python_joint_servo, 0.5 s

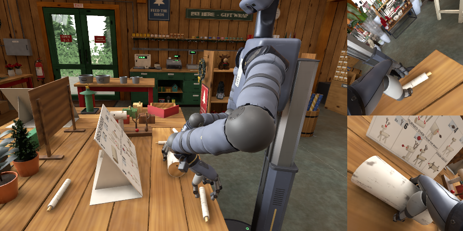R joints 4 5 -51 103 -16 -72 37, 389 50 24, 0 0 -100, 96 28 0, 83, tips 16 -7 124, 21 98 126, 4 84 125, -12 86 122, -28 90 108. L joints 37 71 -80 116 87 -83 -128, 222 326 56, 0 0 -100, 99 17 0, 38, tips 15 -20 125, 23 -73 126, 6 -73 125, -10 -40 66, -21 -39 60. Torso joints 862. Base. Camera 227 934 562, 18 -93 -33, -98 -20 2
right.servo_j([0.065, 0.081, -0.896, 1.802, -0.278, -1.253, 0.649])
right.gripper.move(0.083)
right.move_thumb(0.016, -0.007, 0.124)
right.move_index(0.021, 0.098, 0.126)
right.move_middle(0.004, 0.084, 0.125)
right.move_ring(-0.012, 0.086, 0.122)
right.move_little(-0.028, 0.090, 0.108)
left.servo_j([0.652, 1.243, -1.401, 2.020, 1.524, -1.452, -2.236])
left.gripper.move(0.038)
left.move_thumb(0.015, -0.020, 0.125)
left.move_index(0.023, -0.073, 0.126)
left.move_middle(0.006, -0.073, 0.125)
left.move_ring(-0.010, -0.040, 0.066)
left.move_little(-0.021, -0.039, 0.060)
torso.move(0.862)
base.move(0.000, 0.000, 0.000)

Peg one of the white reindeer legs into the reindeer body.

right.servo_j([0.066, 0.079, -0.894, 1.798, -0.279, -1.253, 0.652])
right.gripper.move(0.033)
right.move_thumb(0.016, 0.035, 0.124)
right.move_index(0.020, 0.078, 0.127)
right.move_middle(0.004, 0.070, 0.122)
right.move_ring(-0.012, 0.082, 0.122)
right.move_little(-0.027, 0.085, 0.110)
left.servo_j([0.653, 1.242, -1.400, 2.019, 1.524, -1.453, -2.236])
left.move_index(0.023, -0.073, 0.125)
left.move_ring(-0.010, -0.040, 0.065)
